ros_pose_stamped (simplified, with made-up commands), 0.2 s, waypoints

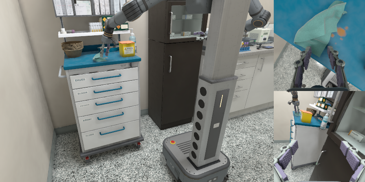R 416 -211 1117, 43 90 -7, 88 -40 26, 106. L 449 592 1030, 25 23 -94, 57 -82 -5, 44. Camera -858 805 1297, 86 -31 -41, -35 -94 -3
right_pose: {position: {x: 0.4159, y: -0.2111, z: 1.1170}, orientation: {x: -0.562, y: -0.468, z: -0.621, w: 0.282}}
right_gripper: {position: 0.1059}
left_pose: {position: {x: 0.4488, y: 0.5925, z: 1.0303}, orientation: {x: -0.941, y: -0.289, z: -0.157, w: 0.076}}
left_gripper: {position: 0.0441}

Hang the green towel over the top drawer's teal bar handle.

right_pose: {position: {x: 0.4152, y: -0.2110, z: 1.1168}, orientation: {x: -0.563, y: -0.467, z: -0.621, w: 0.282}}
left_pose: {position: {x: 0.4442, y: 0.5942, z: 1.0203}, orientation: {x: -0.915, y: -0.366, z: -0.158, w: 0.068}}
